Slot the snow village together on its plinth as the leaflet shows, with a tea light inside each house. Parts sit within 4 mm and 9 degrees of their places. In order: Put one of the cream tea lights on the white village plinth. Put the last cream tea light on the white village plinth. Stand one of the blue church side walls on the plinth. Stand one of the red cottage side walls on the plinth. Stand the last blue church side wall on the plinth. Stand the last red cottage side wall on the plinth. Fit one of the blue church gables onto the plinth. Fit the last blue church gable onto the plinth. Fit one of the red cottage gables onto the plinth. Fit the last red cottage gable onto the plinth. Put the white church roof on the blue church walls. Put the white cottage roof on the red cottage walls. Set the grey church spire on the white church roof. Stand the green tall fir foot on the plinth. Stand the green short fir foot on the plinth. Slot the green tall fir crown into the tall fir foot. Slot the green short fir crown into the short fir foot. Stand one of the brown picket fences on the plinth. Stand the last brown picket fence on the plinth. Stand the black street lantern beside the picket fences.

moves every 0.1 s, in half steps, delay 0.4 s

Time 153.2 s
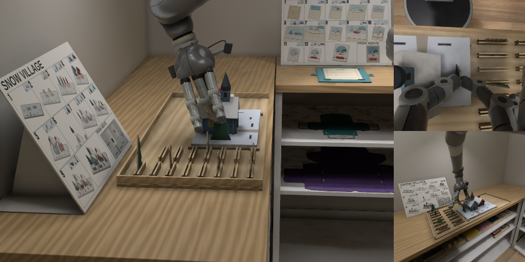C517 R510607626538591483482489402000t500490675i530608670m500510678r470601675e559497593

Rt500494501i500509494m500505500r500513491
Ri500507495r500511492
Ri500506495m500502500r500510493
Ri500508494r500512491
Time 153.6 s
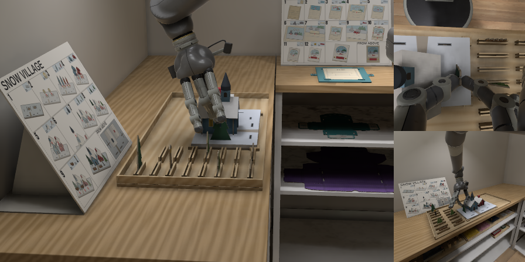C517 R510607626538591483482489402003t500486675i530608670m500513678r470602674e559498593

Ri500508493r500510492
Ri500510492
Ri500505496r500504496
Ri500504497r500502498
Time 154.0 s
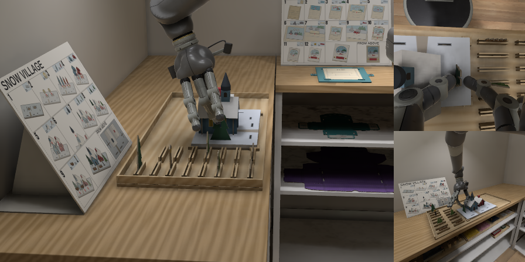C517 R510607626538591483482489402012t500482676i530616665m500517678r470616664e559498593

Rr500502498
Rr500504496
Rr500504496
hold
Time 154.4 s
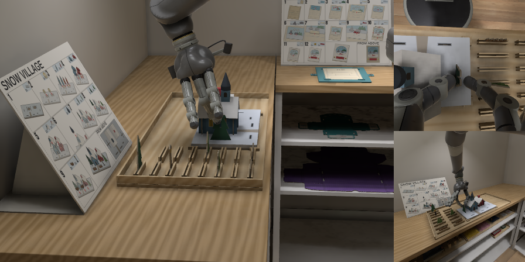C517 R510607626538591483482489402012t500482676i530623658m500517678r470623659e559498593

hold
R500488500499494502500
R499474497501488503500
R501462488503478507500
R500458478504468508500
R500460468503464509500
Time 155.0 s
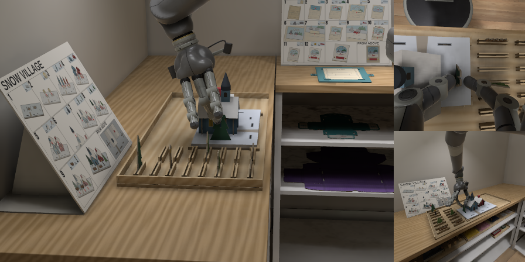C517 R510606627538591483483488402012t500482676i530624658m500517678r470622659e559497593

R501466460502464508500
R500474454502464508500
R499480451502464508500
R501486450500464510500
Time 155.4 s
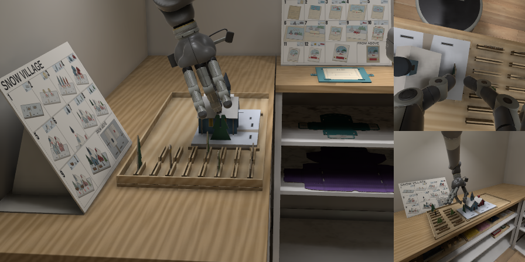C517 R510598622535593492505490401012t500481676i530624658m500517678r470622659e565491586

R502488448500464510500e540492455
R502492448499464509500e541494458
R500494447499464509500
R499498448498464511500
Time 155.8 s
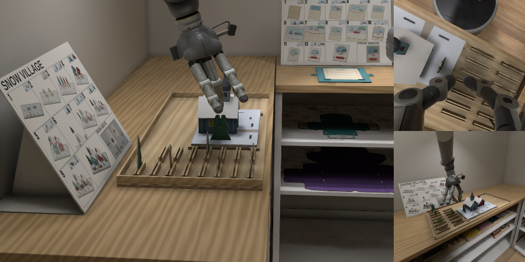C517 R510593612529596502533492406012t500481676i530624658m500517678r470622659e574487576

R501500450496466509500
R501500450496466509500
R501502450496464509500
R502504448494464508500
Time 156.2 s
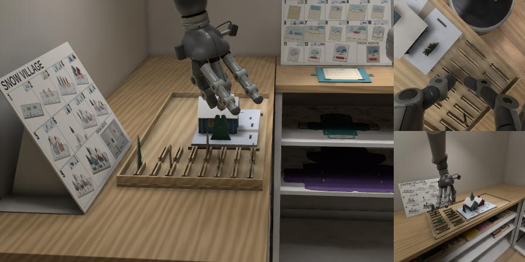C517 R510592601520598508558494419012t500481676i530624658m500517678r470622659e583486568

R502506448494464508500
R499512451494464505500
R501516452494464505500
R500524454493464507500
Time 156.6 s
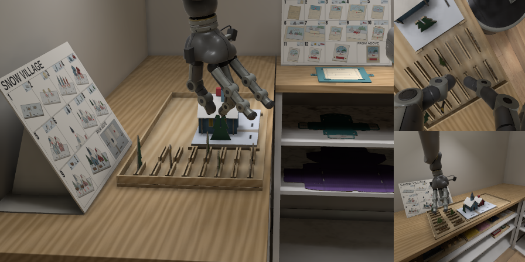C517 R510592589511599508578496438012t500481676i530624658m500517678r470622659e590484563

R500530461491466506500
R500538471491466506500
R501542481491466506500
R502536489492476504500
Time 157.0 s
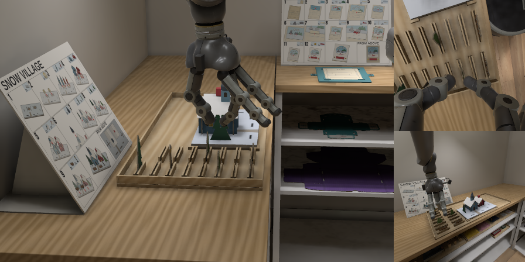C517 R509596578505600506593498462012t500481676i530624658m500517678r470622659e594483560

R499524497496486502500
R500512500
R500504500
hold
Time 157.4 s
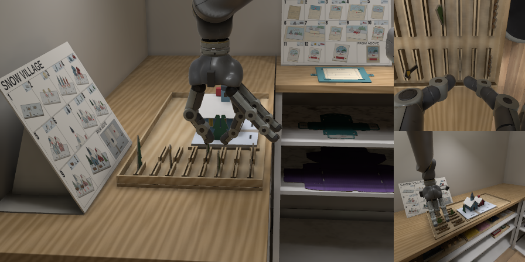C517 R509604574500600501599500485012t500481676i530624658m500517678r470622659e593485560

hold
R503506499t500502499m500497499r500502498
R504512498t500506498i500499501m500491497r500500499
R504518498t500502499i500501499m500497499r500503498
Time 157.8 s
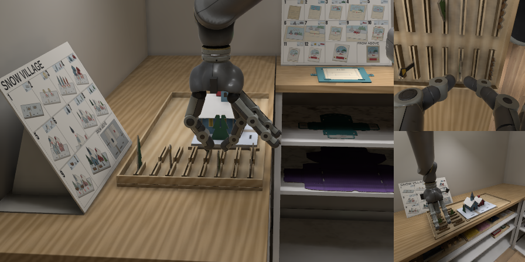C517 R509606573500600500599500488012t500481676i530624658m500517678r470622659e593485560

R502522501t500506498i500498501m500491497r500501499
R502520501t500500501i500501499m500500501r500505496
R500514500t500498501i500504497m500504502r500505496
R500508500t500497502i500505496m500506503
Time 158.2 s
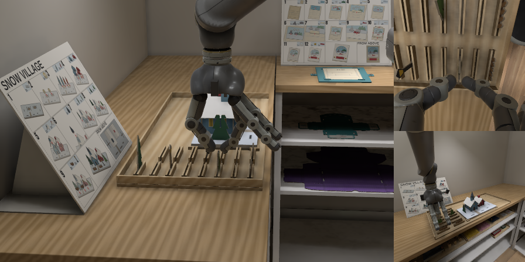C517 R510608573500600500599500487004t500485675i530623659m500512676r470619662e592487559

Rr500503497
Ri500501499
hold
Rt500505500m500495500
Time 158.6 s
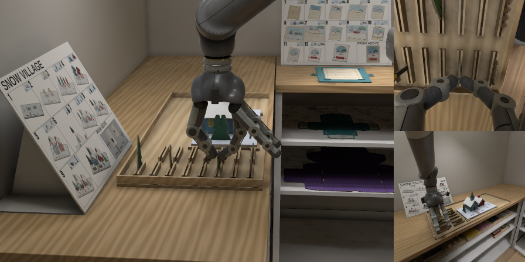C517 R510612573500600500599500487006t500484675i530624658m500514678r470624658e591488559

Rt500506500m500494500
Rm500493499
Rm500497499
Rt500511495i500497503m500483492r500497503
Rt500521489i500493506m500468481r500493506
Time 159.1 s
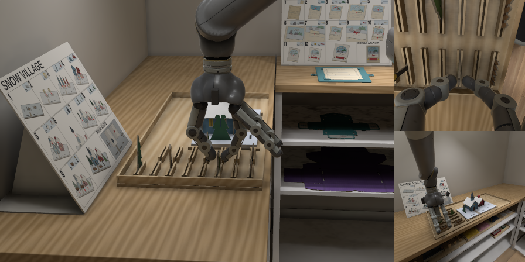C517 R510612573500600500599500487003t500486676i530624657m500512679r470625657e591488559

R500498500t500528483i500493506m500457471
R500488500i500492506m500459472r500492506
R500476500500498500500i500492506m500458473r500492506
R501460503500492500500t500526485i500492506r500492506
